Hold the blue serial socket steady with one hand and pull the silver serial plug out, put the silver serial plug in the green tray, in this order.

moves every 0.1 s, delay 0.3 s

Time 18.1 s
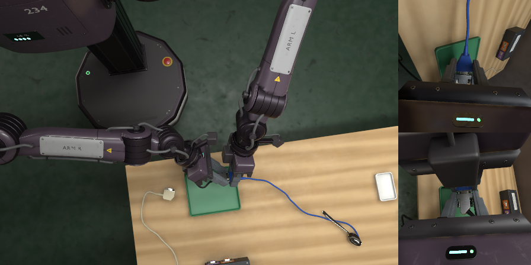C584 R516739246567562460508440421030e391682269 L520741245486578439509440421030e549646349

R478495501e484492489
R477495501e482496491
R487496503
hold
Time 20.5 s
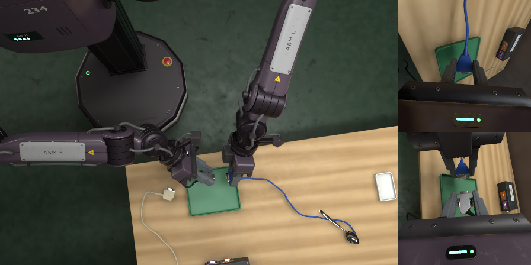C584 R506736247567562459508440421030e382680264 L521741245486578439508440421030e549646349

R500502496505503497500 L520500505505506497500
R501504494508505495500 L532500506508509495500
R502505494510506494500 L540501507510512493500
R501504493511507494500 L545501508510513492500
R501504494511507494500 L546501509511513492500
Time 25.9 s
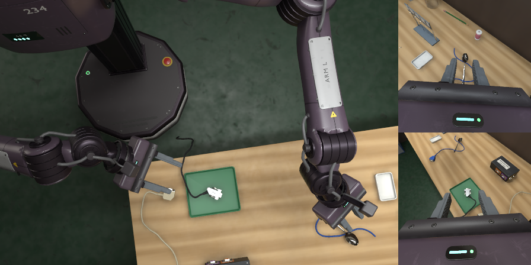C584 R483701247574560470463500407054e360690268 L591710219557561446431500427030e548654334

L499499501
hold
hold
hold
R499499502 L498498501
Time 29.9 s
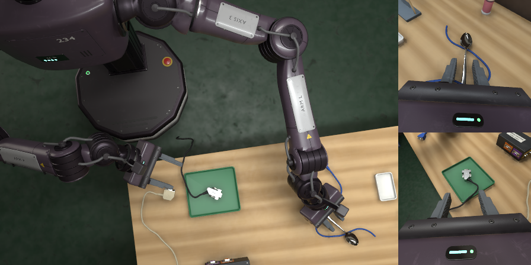C584 R483733248574560471463500407054e360723268 L597754213558560445431500428030e546693327

hold
hold
hold
hold
hold
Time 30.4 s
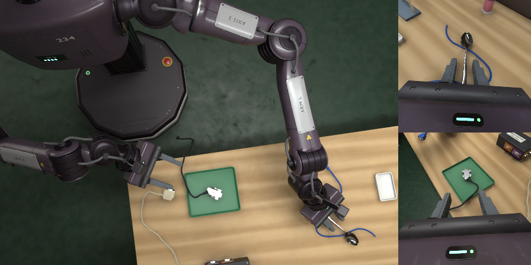C584 R482733248574560471463500407054e360723268 L597754212558560445431500428021e545693326

hold
hold
L502497499
L505494495500501499500
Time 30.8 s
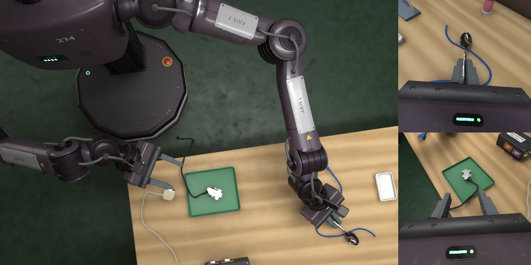C584 R483733248574560471463500407054e360723268 L597754212558560445431500428006e545693326

L509491490500503500500
L513490487500505500500
L515490488500509500500
L516492492500514500500
L516495499499517500500
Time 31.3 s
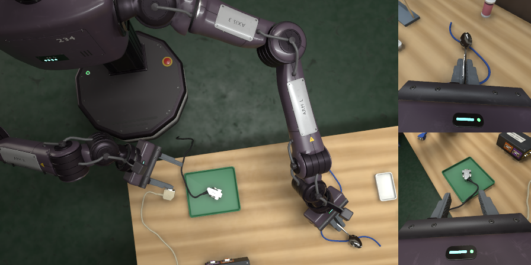C584 R483733248574560471463500407054e360723268 L600752209556560443429500430006e544694322

L515496504499518500500
L514497507500518499500
L512499507500518500500
L508503506500515500500
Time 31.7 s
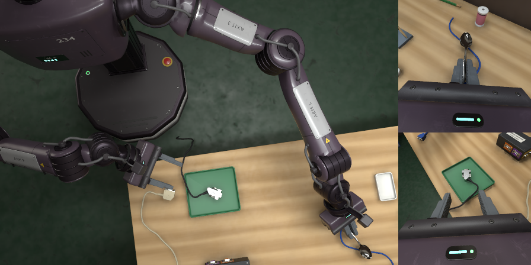C584 R483733248574560471463500407054e360723268 L608750206542561433415500447006e544692320

L504509504500511501500
L502507503499509500500e477500457
L500502503499506499500e480501467
L499500504500503499500
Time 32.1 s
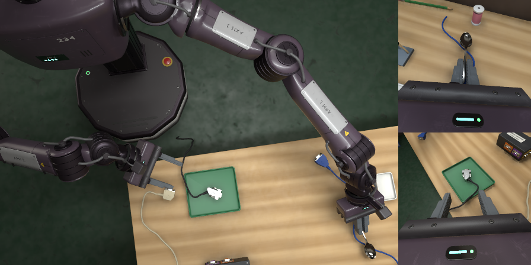C584 R483733248574560471463500407054e360723268 L613751208525561424405500469006e540691310

L497499503500502500500
hold
L497499503
hold
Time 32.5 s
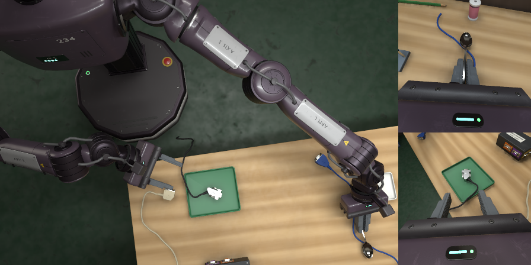C584 R482733247574560471463500407054e360723268 L614754208518560422403500477006e535692301

hold
hold
hold
L496498503500500500516
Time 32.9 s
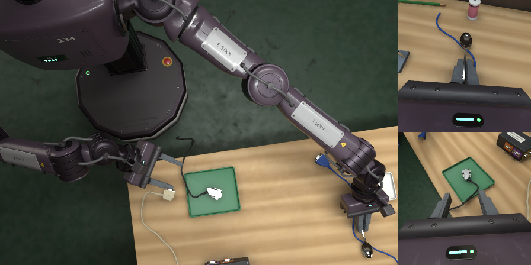C584 R483733248574560471463500407054e360723268 L614754208518560422403500478006e535692301

hold
hold
L497498503
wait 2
L496497504e505498504
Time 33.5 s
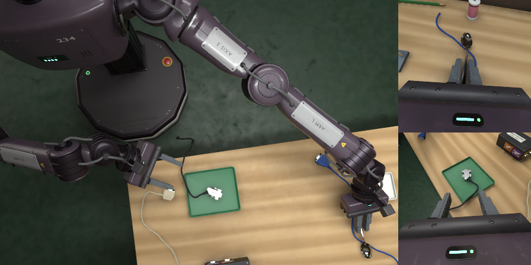C584 R483733248574560471463500407054e360723268 L614754209518560422403500478022e535692301

L496491506
L495481508
L494470512
L493463517
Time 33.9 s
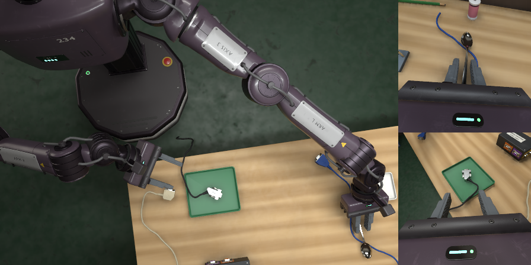C584 R483733247574560471463500407054e360723268 L614754209518560422403500478022e537691304

L491461521
L490460523
L491459524
L492464521
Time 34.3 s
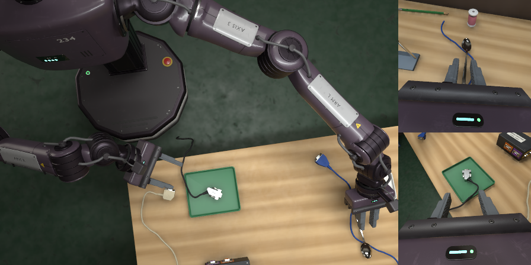C584 R483733248574560471463500407054e360723268 L613741214518560422403500477022e547685325

L494472516
L496483509
L497492504
hold
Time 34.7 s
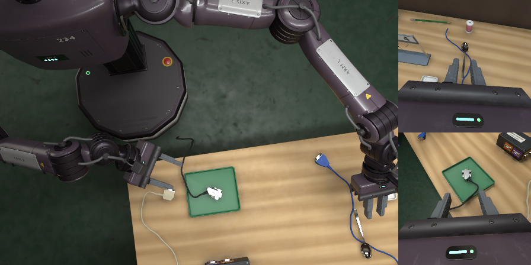C584 R482733248574560471463500407054e360723268 L610725224518560422403500477022e549679338

hold
hold
hold
hold
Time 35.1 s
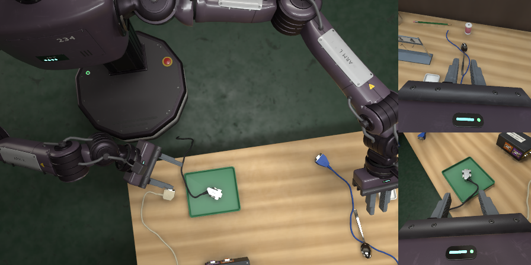C584 R483733247574560471463500407054e360723268 L610722226518560422403500478022e549678339

hold
hold
hold
hold
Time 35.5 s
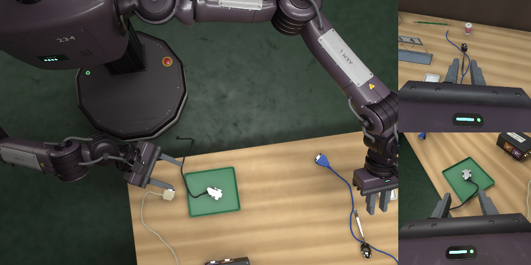C584 R483733248574560471463500407054e360723268 L610722226518560422403500478022e549678339

hold
hold
hold
hold
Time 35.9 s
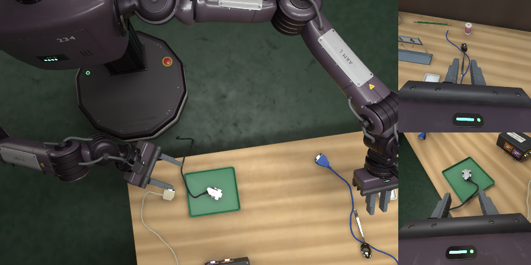C584 R483733248574560471463500407054e360723268 L610722226518560422403500478022e549678339

done
